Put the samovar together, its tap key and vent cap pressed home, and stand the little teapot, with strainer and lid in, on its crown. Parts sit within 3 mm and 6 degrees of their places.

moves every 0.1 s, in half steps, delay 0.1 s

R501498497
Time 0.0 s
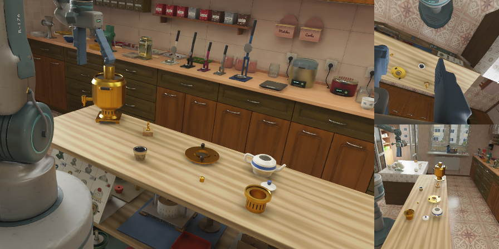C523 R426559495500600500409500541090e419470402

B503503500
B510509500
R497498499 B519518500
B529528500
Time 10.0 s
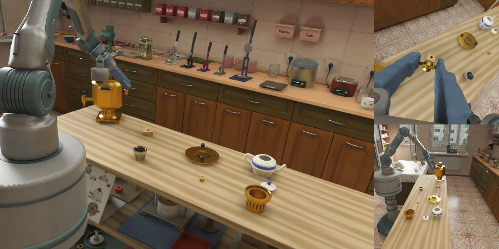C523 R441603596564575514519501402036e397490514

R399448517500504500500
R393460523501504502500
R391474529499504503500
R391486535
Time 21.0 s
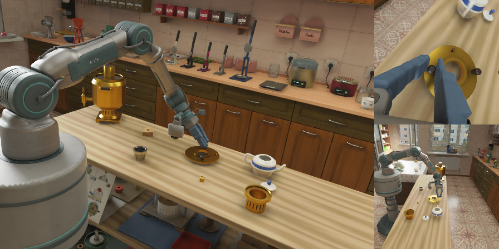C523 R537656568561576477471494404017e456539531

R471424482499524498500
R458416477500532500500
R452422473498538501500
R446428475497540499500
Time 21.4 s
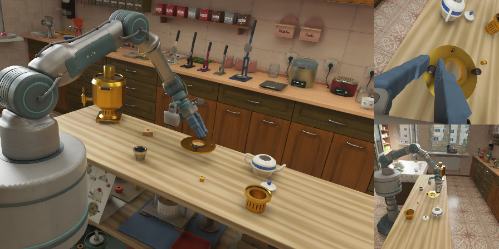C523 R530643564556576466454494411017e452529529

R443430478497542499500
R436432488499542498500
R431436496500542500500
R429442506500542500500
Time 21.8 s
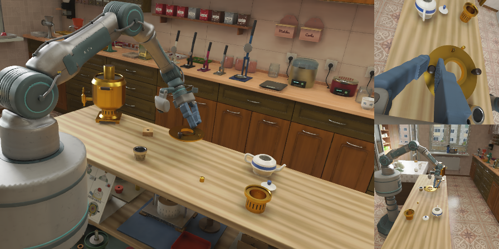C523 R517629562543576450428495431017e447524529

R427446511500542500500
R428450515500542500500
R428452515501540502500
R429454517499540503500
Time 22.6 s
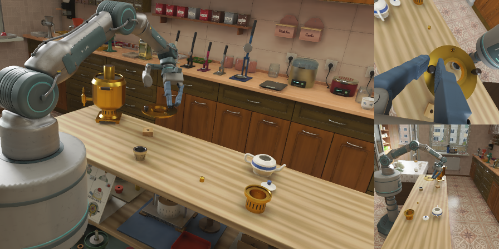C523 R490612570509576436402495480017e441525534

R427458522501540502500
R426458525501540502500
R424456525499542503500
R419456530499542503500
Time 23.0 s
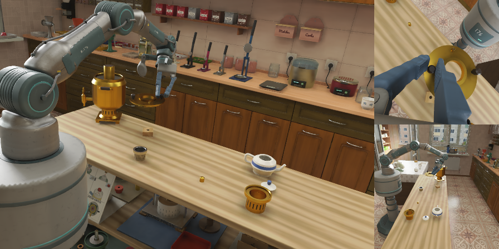C523 R476604575491577437400495508017e439526535

R417454530501542502500
R417454530501542502500
R417454530501542502500
R420456531499540503500
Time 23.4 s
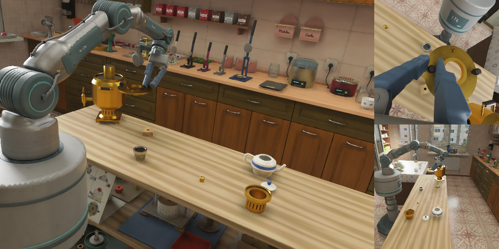C523 R462597581475577441406495533017e437525536

R422454531501540502500
R422456531502542504500
R422454531502542504500
R424456532501542502500
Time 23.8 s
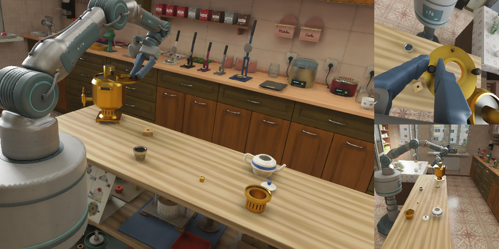C523 R447589588459577451419494558017e434521534

R425458534501540502500
R426460535501540502500
R429464537501542502500
R434470539501542502500
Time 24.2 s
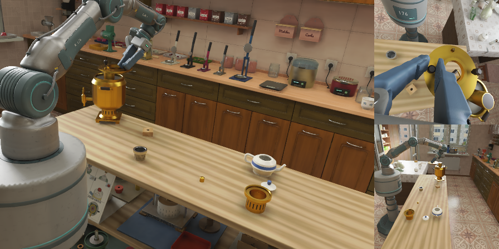C523 R431581597446577466441494581017e430515532

R439474541502542504500
R442478544503542503500
R448482546503542501500
R451488549501540502500
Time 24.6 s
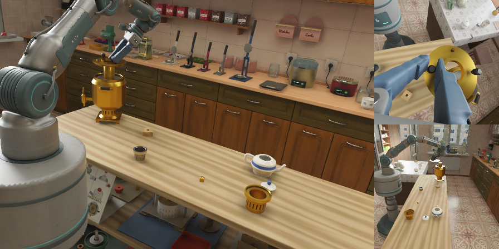C523 R422578605439577481463493593017e427510529

R455494554501540502500
R459502558501542502500
R465508560503542501500
R470516563501540502500
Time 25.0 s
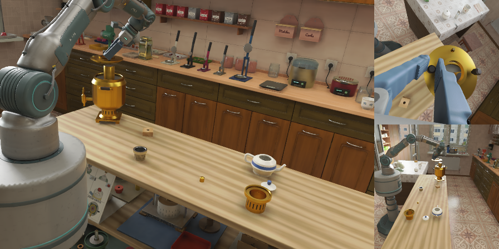C523 R413579618435576501494494600017e424508529

R478520566501538502500
R485520558501534502500
R492516542503526501500
R496506521
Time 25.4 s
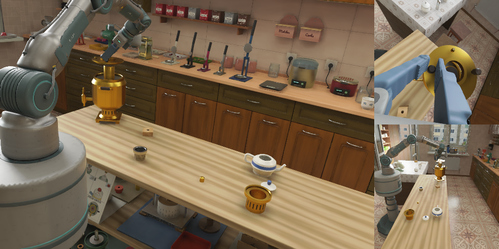C523 R410583628436576513513494599017e422510531

hold
hold
hold
R501496497503502501500
R501498497
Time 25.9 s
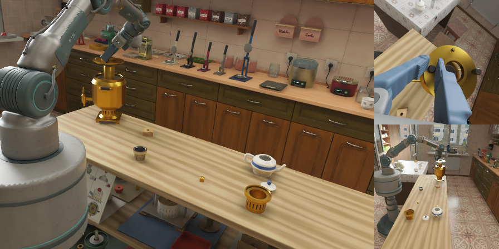C523 R410584629436575515515494599017e422510531

R503504497
R502514495
R504520494
R502520495502500499500
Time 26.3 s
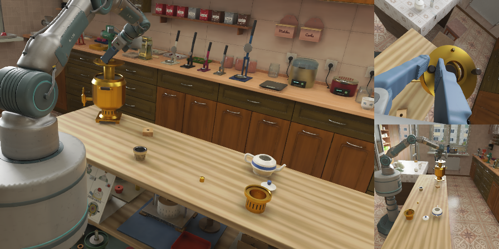C523 R410587629436575515516493599017e423511532

R503520497
R501524497
R501536497
R501544497
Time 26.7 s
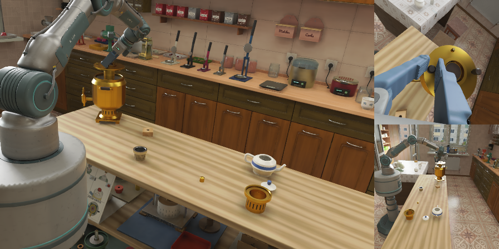C523 R410594629436576515515493599017e423512533

R501546497
R501538497
R500530496
R501520497
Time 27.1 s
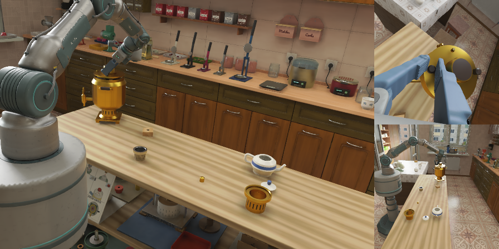C523 R410602629436576515515493599017e424515535

hold
hold
hold
R499500498500500500515
hold
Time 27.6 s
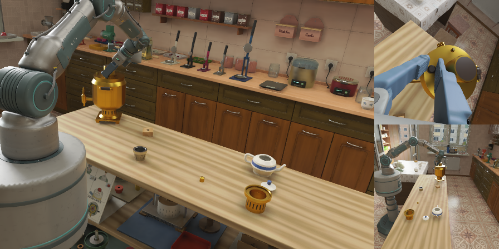C523 R410603629436576515516493599022e424516535

hold
hold
R500494496
R499488498
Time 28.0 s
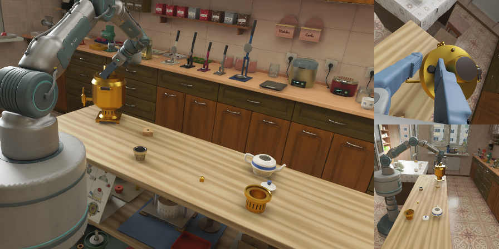C523 R410603629436576515515493599032e424516535

R500476500
R500456500
R515446485500500496500
R541444463501502487500
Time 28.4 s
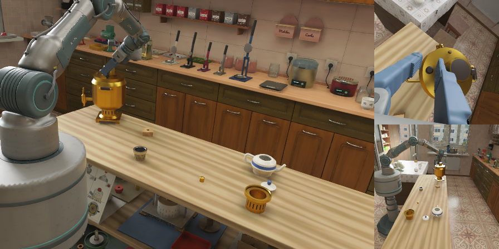C523 R412595628438577515515493599032e423513533

R566464440498504479500
R581488425495504474500
R589514417494504470496
R591526416495504467500
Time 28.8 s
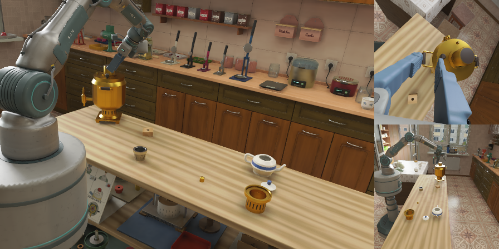C523 R426593615451586515517492598032e425502523

R591532416494504466500
R591534416493504464500
R591536418493504464500
R591536418493502464500
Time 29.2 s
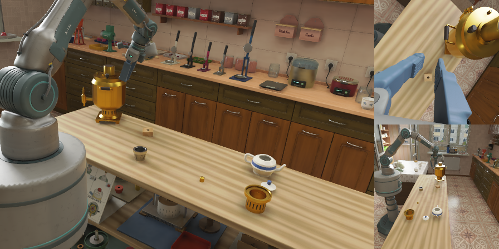C523 R446601597475596513518492598028e425494513

R591538418494502466500
R590540421496502465500
R589544422499502466500
R585548423503498466500
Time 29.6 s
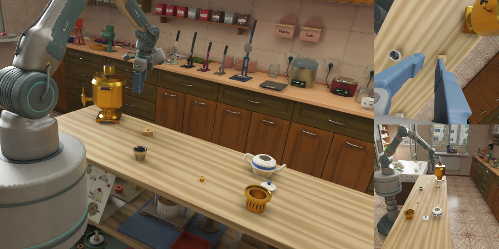C523 R464610581497599512518489598028e427490507

R584556430511496469500
R577566441520494474500
R579568456525494477500
R585562469529496475500
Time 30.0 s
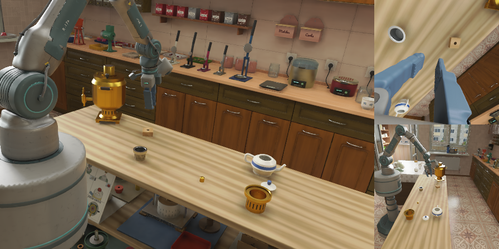C523 R480622570513596525511473596028e432489502

R581546477524500475500
R564528477515504479500
R547516478507506482500
R540514477505506485500
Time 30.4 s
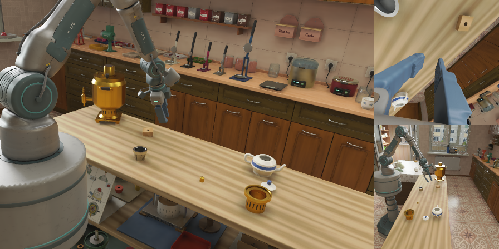C523 R492628567526591534508463593028e438492502

R538514477504504488500
R547516472503504486500
R560522453499508481500
R574528434494512476500
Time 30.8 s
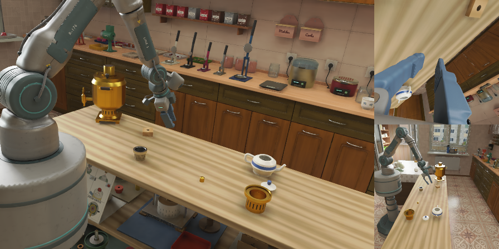C523 R501631561536587534508461592028e442494502

R580532417489514474500
R576534407485514476500
R571536401482514477500
R563538398481514480500
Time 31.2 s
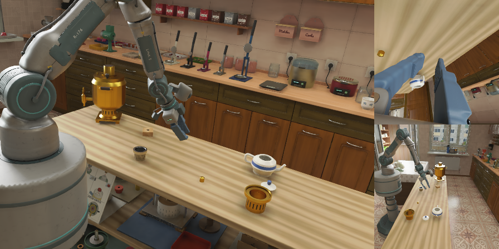C523 R518639541553582520511470595028e451499501

R558540395480514483500
R554540395479514487500
R549540395478514488500
R546540398478512490500
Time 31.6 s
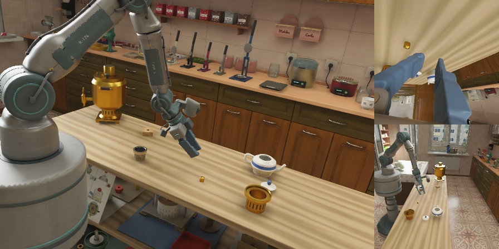C523 R529647520561579504517482597028e460506500

R536532415482510493500
R524524438487506495500
R509510466492504497500
hold
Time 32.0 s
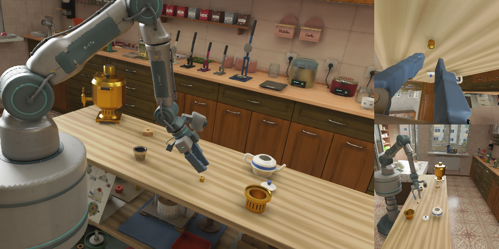C523 R534652509563577495521489597028e467511498

hold
hold
hold
R502518499
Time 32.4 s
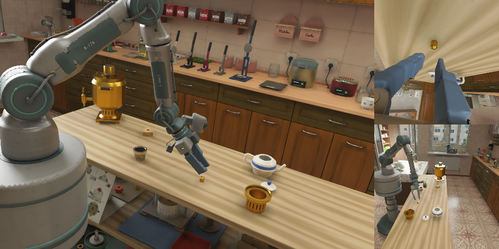C523 R533652510564577495521490597028e467511498

R506536498
R507544497
R505536496
R502526495
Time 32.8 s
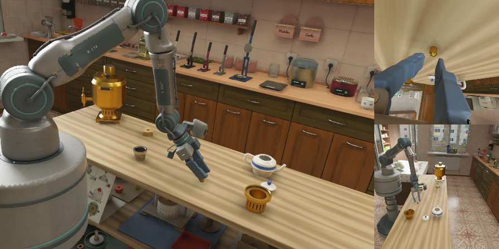C523 R535661509563577495521490597028e471518499

R501520493
hold
R497502497
hold
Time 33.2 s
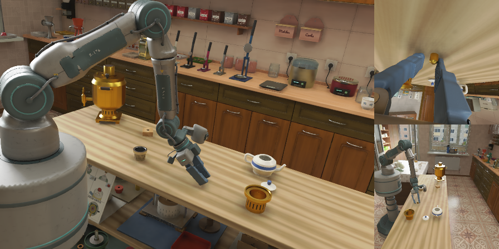C523 R535663508564577495521489597028e473521500

R497498499500500500472
hold
hold
hold
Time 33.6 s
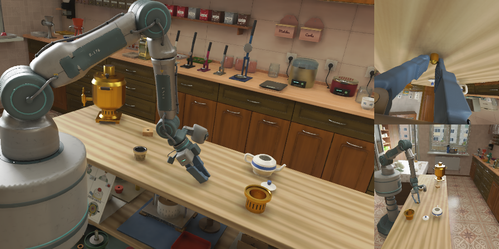C523 R535663508563577495521490597016e473521500

R497494499
R497482499
R494468500
R475446513500498500500
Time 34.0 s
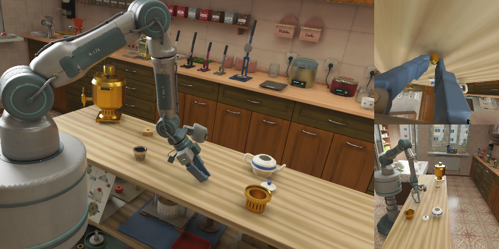C523 R535660508563577495521490597016e472518499

R453432526500496500500
R430424540497494499500
R417430546496494502500
R414434553498492501500
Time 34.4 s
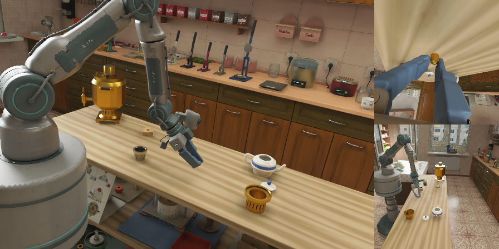C523 R521645517563577496517491598016e459506501

R414438558498492501500
R413442562500492500500
R411446568500492500500
R413450571500490500500
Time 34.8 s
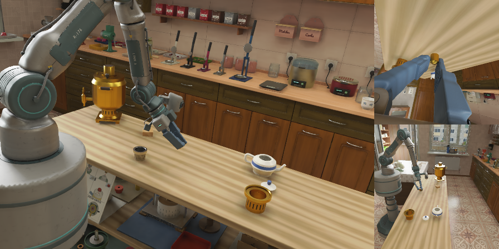C523 R507635528564577499512491599016e443496505

R414452573500490500500
R416452574503490501500
R417452576503490501500
R417452576504490498500
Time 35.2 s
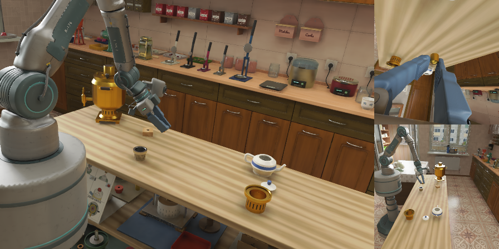C523 R490626543564577504505491599016e428490506

R417454576504492498500
R417456576502492499500
R417454576502490499500
R415456577503490501500
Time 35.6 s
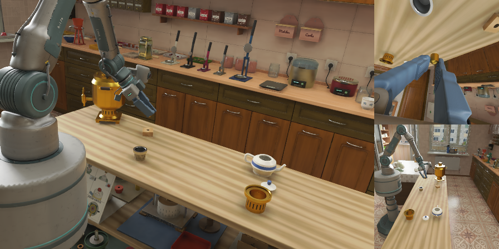C523 R473617559564576508499490599016e415486507

R414456575503492501500
R416456574503492501500
R415458572500490500500
R415458572500490500500
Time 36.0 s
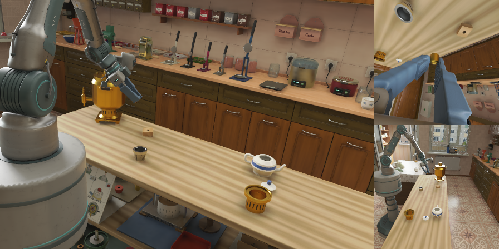C523 R456609575564576513493489599016e405485507

R414458573500492500500
R414458573501492502500
R413460571501492502500
R415460571500490500500
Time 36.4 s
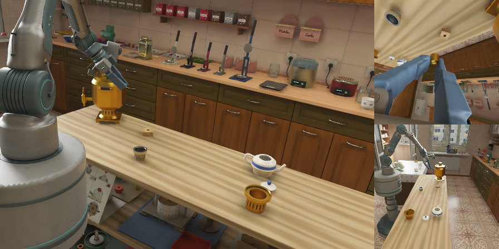C523 R439601590563576516488489599016e397486509

R415460572500490500500
R416460574501490502500
R417462576501492502500
R419468580503490501500
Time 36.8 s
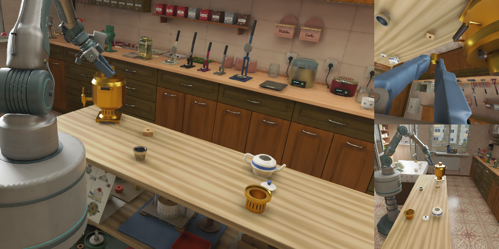C523 R422593605561577519482490598016e390490514

R421474585503490501500
R428484591503488501500
R436492596500490500500
R449508602500490500500
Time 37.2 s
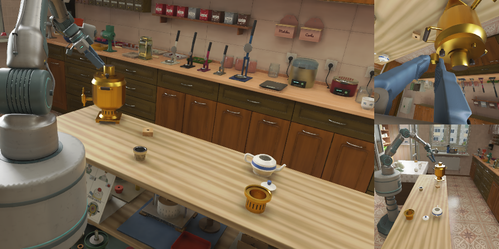C523 R407590624559577523476490596016e384499524

R462520601500490500500
R480528582503492501500
R494526557503494501500
R503516527
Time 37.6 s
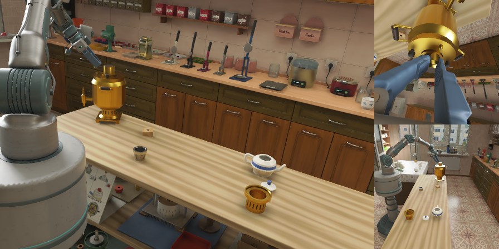C523 R401596642558577526471490595016e381513536

hold
hold
R503494497
hold
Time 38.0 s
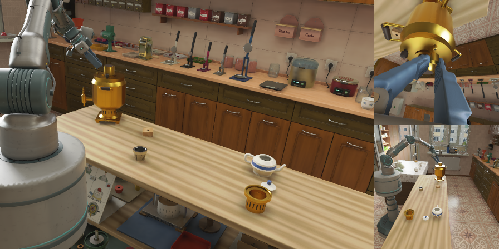C523 R402597643558577526470490595016e381514537

R504504498502500499500
R503516497504500500500
R504522494504500500500
R502520495
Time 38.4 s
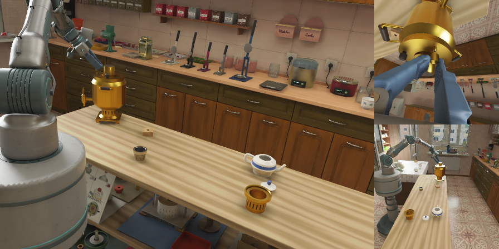C523 R402600643558577528470488595016e381515537

R503516497
R501514497
R501510497501500502510
R501504497501500502509
